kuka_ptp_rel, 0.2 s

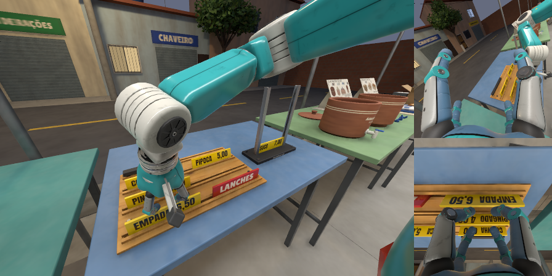R joints 75 36 -93 117 51 -79 67, 395 -112 86, 34 -5 -94, 76 60 24, 41, tips 0 -27 123, 27 0 123, 0 27 123, -28 0 123. L joints 17 45 2 132 -89 49 -90, 415 177 395, 46 -88 -7, -82 -46 33, 126, tips 0 73 123, 73 0 123, 0 -73 123, -73 0 123. Torso joints 461. Base. Head -37 25. Camera 150 -55 338, 73 -54 -43, -60 -80 0

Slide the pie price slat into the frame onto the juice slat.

R: PTP_REL {A1 -2.02, A2 -1.64, A3 -2.55, A4 -2.26, A5 -3.18, A6 1.88, A7 1.09}
R: GRIP(31.8)
R: SET_thumb({thumb_x 0.0, thumb_y 2.0, thumb_z 0.0})
R: SET_index({index_x -1.0, index_y 0.0, index_z 0.0})
R: SET_middle({middle_x 0.0, middle_y -1.0, middle_z 0.0})
R: SET_ring({ring_x 1.0, ring_y 0.0, ring_z 0.0})
L: PTP_REL {A1 -0.17, A2 -0.06, A3 0.00, A4 -0.04, A5 0.07, A6 -0.02, A7 -0.24}
SET_torso({t1 0.9})
